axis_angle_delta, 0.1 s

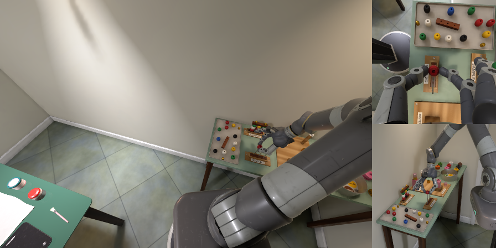R 417 -331 135, 14 38 -91, 92 -38 -1, 23, tips 0 -25 175, 30 99 175, 0 21 177, -30 95 176. Base. Camera 15 149 894, 62 -6 -78, -10 -100 0

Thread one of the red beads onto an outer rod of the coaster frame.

position: 0.1 0.0 -1.6; rotation: -0.95 -0.25 -0.20 0.1; gripper: 0.8; thumb: 0.0 0.8 -0.3; index: 0.0 0.0 0.0; middle: 0.0 -1.2 -0.4; ring: 0.0 0.0 0.0
base: 0.0 0.0 0.0
